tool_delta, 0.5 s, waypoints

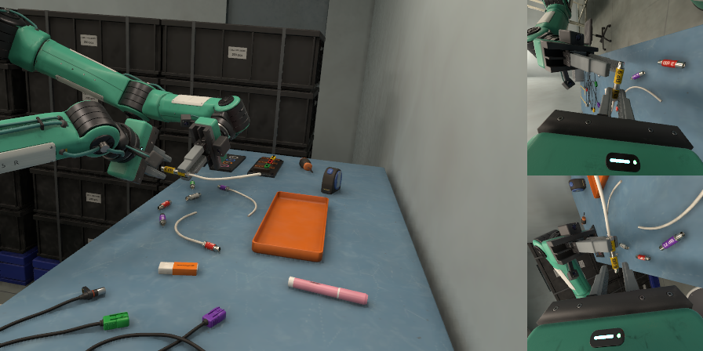R -194 239 849, 37 48 79, -21 88 -44, 26. L -144 247 852, -38 49 -78, 22 87 44, 11. Camera 349, 2 27 96, 100 -8 0

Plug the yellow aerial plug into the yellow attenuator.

R486489419 L471483525471504528489
